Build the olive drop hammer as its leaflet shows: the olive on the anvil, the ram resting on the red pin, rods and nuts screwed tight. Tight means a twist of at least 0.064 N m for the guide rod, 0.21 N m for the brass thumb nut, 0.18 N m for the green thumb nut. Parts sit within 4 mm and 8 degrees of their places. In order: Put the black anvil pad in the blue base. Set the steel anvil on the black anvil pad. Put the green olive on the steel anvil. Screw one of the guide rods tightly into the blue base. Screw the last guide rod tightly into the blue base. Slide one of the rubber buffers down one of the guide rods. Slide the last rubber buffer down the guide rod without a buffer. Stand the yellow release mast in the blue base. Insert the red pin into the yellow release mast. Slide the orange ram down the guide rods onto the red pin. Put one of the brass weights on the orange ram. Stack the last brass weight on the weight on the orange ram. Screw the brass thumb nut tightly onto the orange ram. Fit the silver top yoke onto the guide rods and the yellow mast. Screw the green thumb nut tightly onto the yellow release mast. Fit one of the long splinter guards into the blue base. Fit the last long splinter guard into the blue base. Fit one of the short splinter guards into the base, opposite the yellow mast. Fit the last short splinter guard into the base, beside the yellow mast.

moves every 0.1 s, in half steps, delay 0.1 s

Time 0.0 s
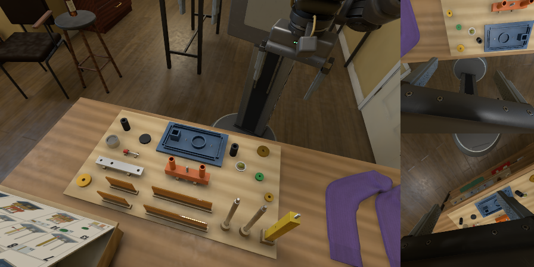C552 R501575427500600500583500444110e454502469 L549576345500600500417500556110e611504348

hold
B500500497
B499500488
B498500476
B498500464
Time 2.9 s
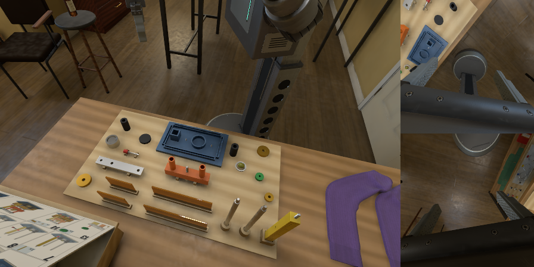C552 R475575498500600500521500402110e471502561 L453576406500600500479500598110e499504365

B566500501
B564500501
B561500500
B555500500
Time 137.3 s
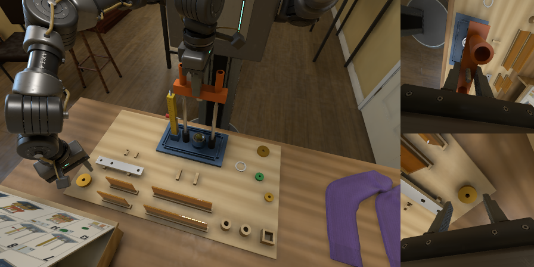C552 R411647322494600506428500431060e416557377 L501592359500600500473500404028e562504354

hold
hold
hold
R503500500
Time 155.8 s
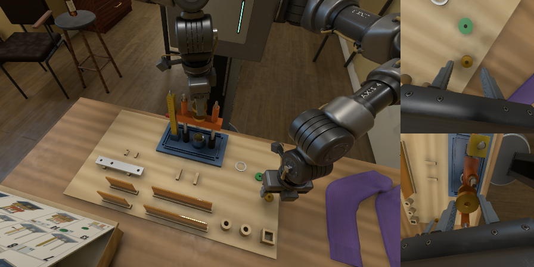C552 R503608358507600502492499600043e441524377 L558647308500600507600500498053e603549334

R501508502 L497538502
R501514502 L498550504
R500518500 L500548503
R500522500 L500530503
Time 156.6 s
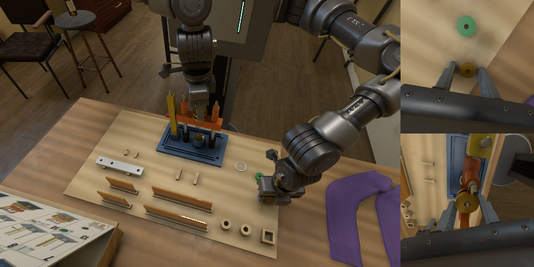C552 R503614359507600502492499600043e441529375 L557657309500600507600500498044e601556333

hold
hold
hold
R500500500500502500510 L500500500500500500478
hold
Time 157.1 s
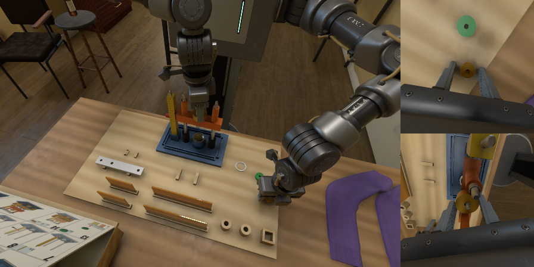C552 R503615359507600501493499600043e441529374 L557657309500600507600500498044e601556333

hold
hold
hold
hold
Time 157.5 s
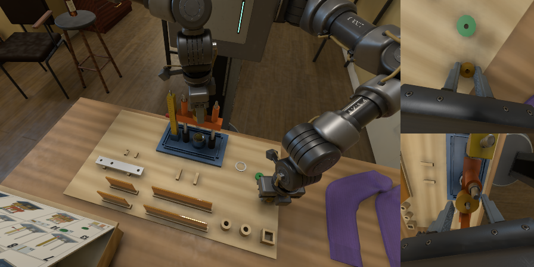C552 R503615359507600501493499600053e441529374 L557657308500600507600500498027e601556333

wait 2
L500478500
L500458500
L500446500
L500452503
L500470503
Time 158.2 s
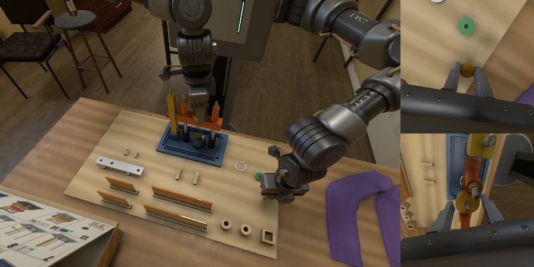C552 R503615359507600501493499600053e441529374 L557651308500600507600500498027e602552333

L500488500
hold
hold
hold
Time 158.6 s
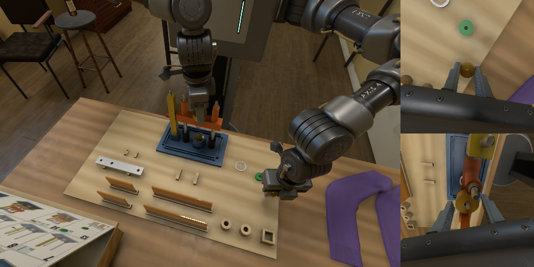C552 R503615359507600501493499600053e441529374 L557647309500600507600500498027e603550334

R497472502 L482480510500484500500
R496442501e495454521 L462458519500466500500
R493412500e498420538 L439430531500446500500
R487402499e495414545 L423414540500430500500e472458502
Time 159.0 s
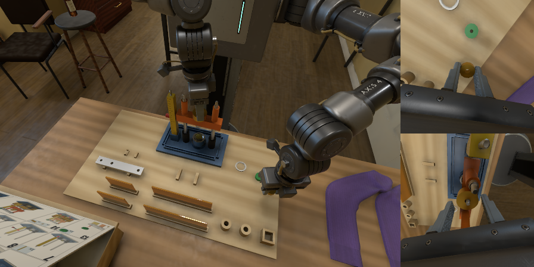C552 R503608358507600501493499600053e441521378 L553642311499600507599500513027e602547334

R468414496499504498500 L413406546500420500500e462446505
R443438489500508497500 L410406549502416499500e454436508
R406464481501514494500 L406414551503414500500e446436511
R377476474501520494500 L405420552503412500500e442434514
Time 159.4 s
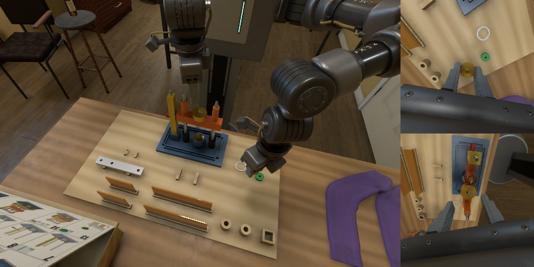C552 R495592357509600501497500600053e432512386 L536624320496600505578500563027e593535335

R360474471500522500500e413476556 L404426558503410500500e437446515
R359460469499522506500e436462562 L404430565500408500500e431442519
R362446470500520510500e463448565 L410444578500406500500e431454519
R366442469501518512500e480450555 L419458591501406502500e431466517
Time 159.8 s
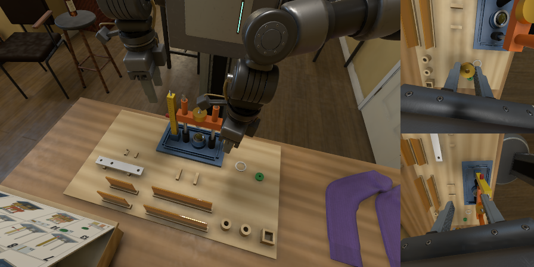C552 R468586351509600499512500599053e417506398 L517610332493600502527500596027e580523339

R365440468501518512500e495456545 L434480600501410502500e436488510
R368450465502518510500e507464531 L445496602501416502500e436496510
R380488464502516510500 L463508590501432502500e444502507
R403536466502514510500 L478510567501454502500e460502506
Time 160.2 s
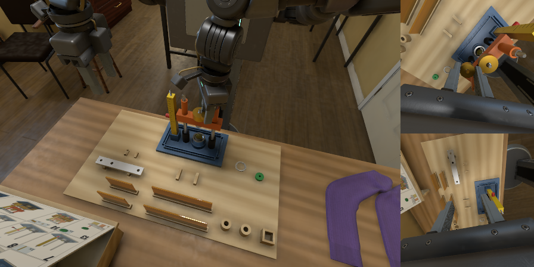C552 R441576346502600500524499597053e417499404 L505606352492600497468500595027e567522342

R445590470 L491506536501476502500
R486628473 L496504512
R512648479498500501500
R517650483
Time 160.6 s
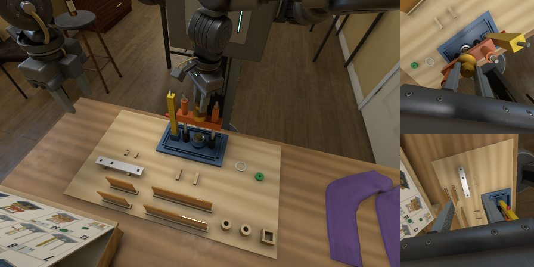C552 R432594340499600502528499596053e412512396 L503608359492600496454500589027e564522342

R517650486
R517650486497498500500
R516646484
R516638484499498498500
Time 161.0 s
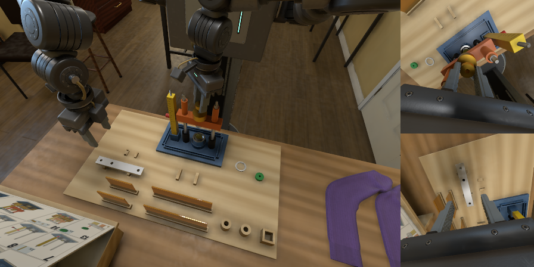C552 R434620338499600501528500596053e410526389 L503608359492600497454500589027e564522342

R514612488499500498500
R511580492
R507542495
hold
